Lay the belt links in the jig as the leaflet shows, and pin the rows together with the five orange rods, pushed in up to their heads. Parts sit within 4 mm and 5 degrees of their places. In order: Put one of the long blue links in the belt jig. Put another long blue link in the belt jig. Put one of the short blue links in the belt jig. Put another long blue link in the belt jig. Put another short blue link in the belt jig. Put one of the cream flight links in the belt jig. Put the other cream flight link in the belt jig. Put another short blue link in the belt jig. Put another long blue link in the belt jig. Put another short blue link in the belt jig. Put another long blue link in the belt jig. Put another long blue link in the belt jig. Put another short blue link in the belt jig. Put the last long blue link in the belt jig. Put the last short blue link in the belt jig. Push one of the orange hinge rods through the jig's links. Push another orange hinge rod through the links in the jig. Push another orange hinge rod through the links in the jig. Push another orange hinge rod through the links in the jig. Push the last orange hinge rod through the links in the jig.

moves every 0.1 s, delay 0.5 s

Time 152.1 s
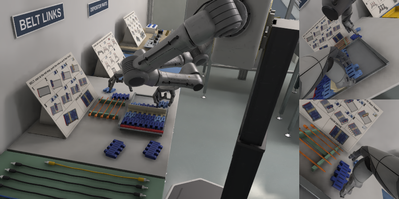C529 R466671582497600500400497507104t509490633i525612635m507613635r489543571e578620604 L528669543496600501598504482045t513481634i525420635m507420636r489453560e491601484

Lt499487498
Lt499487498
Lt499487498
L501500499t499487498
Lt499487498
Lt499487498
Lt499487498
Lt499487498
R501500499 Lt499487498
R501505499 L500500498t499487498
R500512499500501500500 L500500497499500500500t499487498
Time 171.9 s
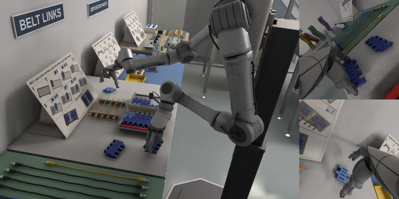C529 R447672600496600502418496557104t509490633i526612635m507613635r489543571e557613593 L514671463499600497542503591096t509506634i526393636m507394636r489453560e594630434

L539500521501530500500t501487502e507482464
L539500521501529499500t501487502e502483466
L538500521501529499500t501487502e497485470
L537500522501529500500t501488502m499504500e494488474
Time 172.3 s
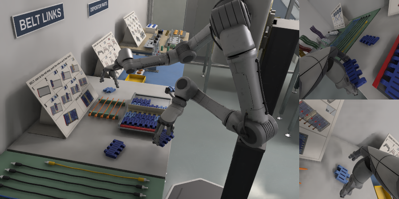C529 R447671600496600502418496557104t509490633i526612635m507613635r489543571e557613593 L528668471498600497568504573096t509506634i526393636m507394636r489453560e602624423

L533500524501528500500e490494481
L529499526501526499500e480501487
L522499528501524499500e469509493
L517499530500522499500e464514500
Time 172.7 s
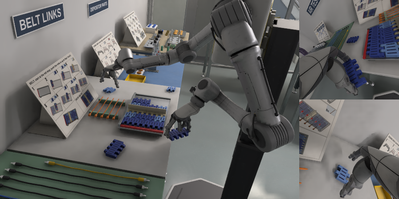C529 R447671600497600502418496557104t509490633i526612635m507613635r489543571e557613593 L542668478497600498590504543096t509505634i526393636m507394636r489453560e604618413

L511500532500518499500e471517511
L506499533501512499500t501488502e483517520
L500499535501507500500t500488502
L495498536t500488502
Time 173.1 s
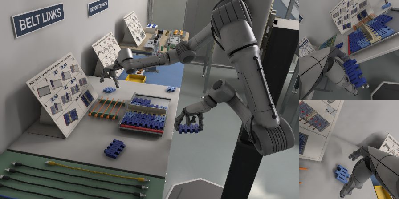C529 R447671600496600502418496557104t509490633i526612635m507613635r489543571e557613593 L556667490496600499600504501096t509506634i526393636m507394636r489453560e596617404

L489498537t500487502
L484498537t500487502i500502500m500503500e492517540
L477498540t500487502e486517544
L471498543t500487502e482516548
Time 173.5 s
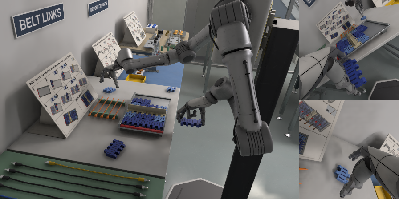C529 R446672600496600502418496557104t509490633i526612635m507613635r489543571e557613593 L559667502496600500598504483096t509506634i526393636m507394636r489453560e589622409

L467498546t500487502e479514551
L463497549t500487502e475512554
L462497550t500487502e473509554
L463497548t500487502e472505551
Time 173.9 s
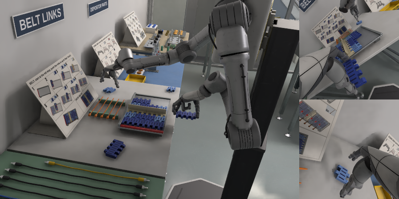C529 R447671600496600502418496557104t509490633i526612635m507613635r489543571e557613593 L553667518496600500598504481096t509506634i526393636m507394636r489453560e587629424

L468499541501500500500t500487502e465502541
L474500532t500487502e462500530
L482503519t500487502e470499517
L489505509t500487502e479499507
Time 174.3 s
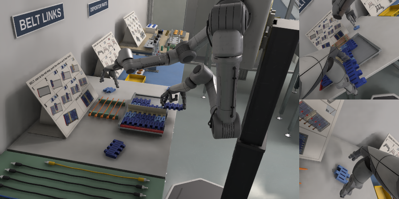C529 R447672600496600502418496557104t509490633i526612635m507613635r489543571e557613593 L539667538496600500598504482096t509506634i526393636m507394636r489453560e579635446

L495504502t500487502e488500501
Lt500487502e494500500
Lt500487502
L501500499t500487502
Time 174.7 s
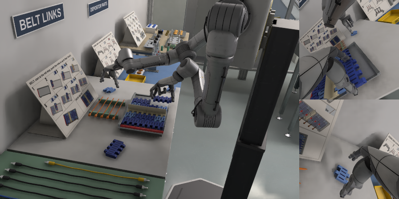C529 R447672601496600502418496557104t509490633i526612635m507613635r489543571e558613593 L526667555497600500598503482096t509506634i526393636m507394636r489453560e566637464

Lt500487502
Lt500487502
Lt500487502
Lt500487502i499501500
